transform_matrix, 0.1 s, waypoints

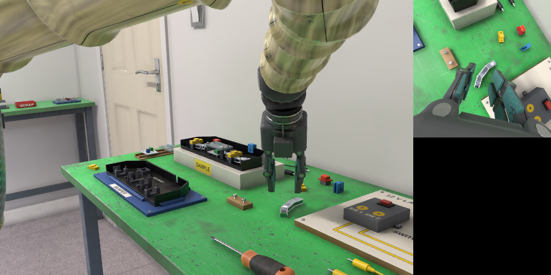R 663 -265 77, 30 31 -90, 71 -71 -1, 38. Camera 106 -867 350, 52 83 -22, 84 -54 -4
matrix: 0.643 0.705 0.299 0.663 0.635 -0.709 0.307 -0.265 0.428 -0.007 -0.904 0.077; gripper: 0.038

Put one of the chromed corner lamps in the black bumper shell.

matrix: 0.653 0.689 0.313 0.666 0.624 -0.724 0.294 -0.269 0.429 0.003 -0.903 0.075
